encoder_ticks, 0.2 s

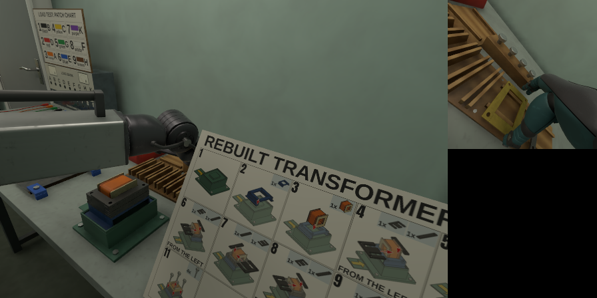R joints 22 87 250 9 -49 -30, 836 -292 42, 0 -17 -99, 100 2 0, 93, tips 14 -8 123, 24 102 120, 6 103 123, -8 28 65, -17 31 56. Torso joints 633. Base. Camera 416 -563 402, 79 45 -42, 53 -84 8
2300,3035,250,2145,1486,1709,93,14,-8,123,24,102,120,6,103,123,-8,28,65,-17,31,56,633,0,0,2048

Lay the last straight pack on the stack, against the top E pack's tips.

2300,3033,252,2028,1532,1678,93,15,-9,122,24,103,120,6,105,123,-8,29,71,-17,31,64,633,0,0,2048
